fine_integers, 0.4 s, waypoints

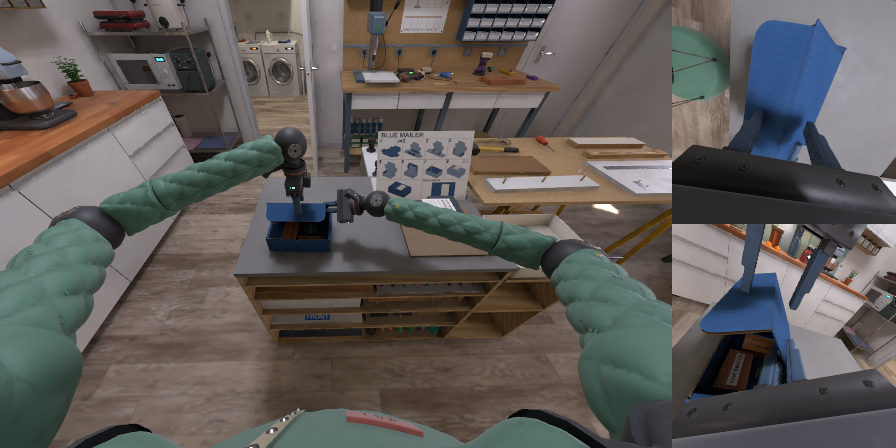R 752 40 900, 21 95 -25, 81 -3 58, 8. L 724 104 944, 0 0 -100, 100 -3 0, 58. Base. Camera 145 -2 1429, 70 -2 -71, -3 -100 0
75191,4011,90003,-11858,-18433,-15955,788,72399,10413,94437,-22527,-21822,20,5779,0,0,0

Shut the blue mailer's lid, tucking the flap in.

75005,3833,89654,-11794,-18544,-16178,0,72770,10329,92181,-22803,-22083,-584,4519,0,1,2
